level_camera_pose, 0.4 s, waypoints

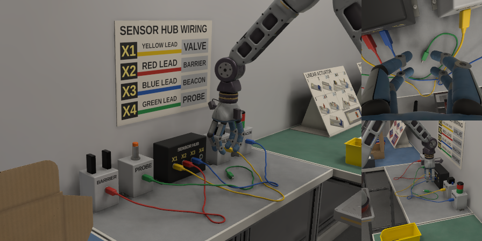R 149 414 1301, -2 100 1, 81 1 59, 34, tips 19 -25 147, 18 25 147, -18 26 147, -18 -25 147. Camera 513, 0 24 97, 100 -1 0
R537603575498600501581501559034t500500500i500500500m500500500r500500500

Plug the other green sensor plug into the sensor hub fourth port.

R540612580499600500591500541034r500499500
